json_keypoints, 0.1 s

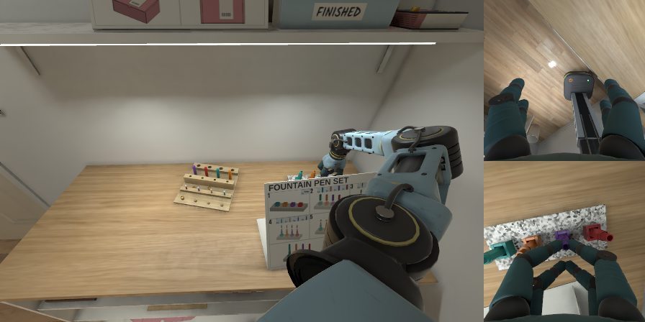R 239 -741 89, 4 -17 -99, -80 -60 7, 4, tips 19 -9 129, 19 12 131, -19 7 130, -19 -4 130. L 508 217 386, 0 0 -100, 0 -100 0, 112, tips 19 66 131, 19 -66 131, -19 -66 131, -19 66 131. Base. Head -46 41. Camera 109 -56 681, 52 -54 -66, -72 -70 0
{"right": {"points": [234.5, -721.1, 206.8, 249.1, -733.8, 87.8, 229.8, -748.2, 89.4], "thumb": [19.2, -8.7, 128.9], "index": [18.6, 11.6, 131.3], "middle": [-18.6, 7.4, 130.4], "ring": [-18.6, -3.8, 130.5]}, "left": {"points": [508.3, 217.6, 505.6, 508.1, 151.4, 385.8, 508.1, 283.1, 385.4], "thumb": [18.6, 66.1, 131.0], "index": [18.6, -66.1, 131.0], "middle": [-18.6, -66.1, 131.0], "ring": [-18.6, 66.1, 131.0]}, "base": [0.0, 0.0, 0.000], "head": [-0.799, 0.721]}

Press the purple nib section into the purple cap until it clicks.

{"right": {"points": [235.4, -723.8, 207.9, 251.4, -732.4, 88.3, 227.2, -750.6, 90.3], "thumb": [19.2, -13.8, 128.9], "index": [18.6, 15.1, 131.2], "middle": [-18.6, 11.4, 130.4], "ring": [-18.6, -7.9, 130.5]}, "left": {"points": [509.4, 213.6, 506.3, 509.2, 147.7, 386.4, 509.1, 279.4, 386.2]}, "head": [-0.797, 0.721]}
